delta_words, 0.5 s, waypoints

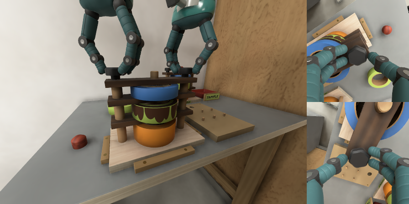R 83 -2 272, 0 100 0, -72 0 69, 34, tips 0 -26 145, 12 25 147, -12 25 147. L -79 -4 214, -1 100 0, -98 -1 22, 34, tips 0 25 145, 12 -25 147, -12 -25 146. Base. Head -25 18. Camera 1011, 0 32 95, 100 0 0

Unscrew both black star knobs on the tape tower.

R left 2 near 1 cw 65 open 5t500497500i500503500m500502500 L right 1 down 1 away 2 tipnear 1 cw 65 open 5t500503500i500498500m500498500
